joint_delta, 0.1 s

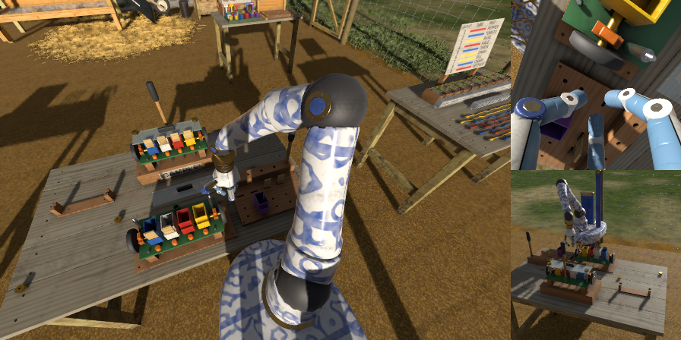R joints 38 29 57 122 -32 46 39, 428 67 158, -1 2 -100, 100 -1 -1, 23, tips 0 -20 146, 17 10 146, -17 10 146. Torso joints 585. Base. Camera 11 123 784, 60 -23 -77, -36 -93 0

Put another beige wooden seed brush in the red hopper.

R545525473485472496445501t500500500i500500500m500500500 B500500500
